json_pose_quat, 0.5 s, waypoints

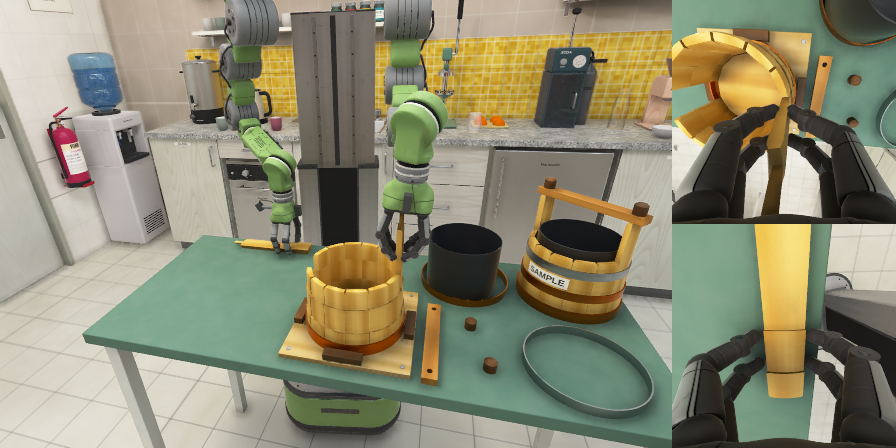R 156 -146 817, 0 0 -100, -98 18 0, 49, tips 18 -33 146, 18 33 146, -18 32 146, -18 -32 146. L 511 163 999, -1 -8 -100, 15 99 -8, 6, tips 19 9 145, 18 -13 148, -18 -13 147, -18 9 145. Base. Camera 1169 96 1370, -90 -8 -43, -7 100 -4
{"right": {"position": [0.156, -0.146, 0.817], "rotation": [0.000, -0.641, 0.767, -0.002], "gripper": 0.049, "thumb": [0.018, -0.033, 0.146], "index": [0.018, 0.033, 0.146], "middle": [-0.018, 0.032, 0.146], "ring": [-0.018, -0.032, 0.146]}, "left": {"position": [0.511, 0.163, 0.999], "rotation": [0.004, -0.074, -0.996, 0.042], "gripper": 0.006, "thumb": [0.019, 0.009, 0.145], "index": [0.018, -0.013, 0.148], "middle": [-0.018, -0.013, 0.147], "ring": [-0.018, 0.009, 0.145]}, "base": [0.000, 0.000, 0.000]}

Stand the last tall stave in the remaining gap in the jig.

{"right": {"position": [0.156, -0.147, 0.816], "thumb": [0.018, -0.032, 0.146], "index": [0.018, 0.032, 0.146]}, "left": {"position": [0.511, 0.163, 0.993], "gripper": 0.000, "thumb": [0.018, -0.015, 0.131], "index": [0.017, 0.027, 0.122], "middle": [-0.019, 0.024, 0.123], "ring": [-0.019, -0.023, 0.125]}}
